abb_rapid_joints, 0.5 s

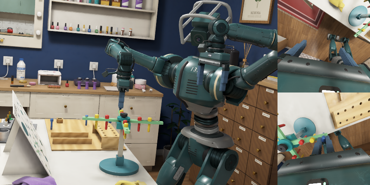R joints 110 30 -101 107 -74 84 -81, 412 -86 244, 1 0 -100, -42 -91 -1, 15. L joints 13 128 13 114 -45 96 -153, 297 349 418, 0 0 -100, 0 -100 0, 110. Torso joints 410. Base. Camera 1264 1336 603, -54 -82 -17, -84 54 10
T_ROB_R: MoveAbsJ [110.2,30.5,-101.5,107.4,-74.0,83.8,-80.6], vmax, fine, tool0;
T_ROB_R: g_MoveTo 15.0;
T_ROB_L: MoveAbsJ [12.8,128.3,12.7,114.2,-44.5,95.9,-153.4], vmax, fine, tool0;
T_ROB_L: g_MoveTo 110.0;
Set_torso [410.5];
Set_base [0.0,0.0,0.0];

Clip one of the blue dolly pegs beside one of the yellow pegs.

T_ROB_R: MoveAbsJ [109.0,30.5,-102.1,107.6,-75.4,82.8,-80.4], vmax, fine, tool0;
T_ROB_R: g_MoveTo 0.4;
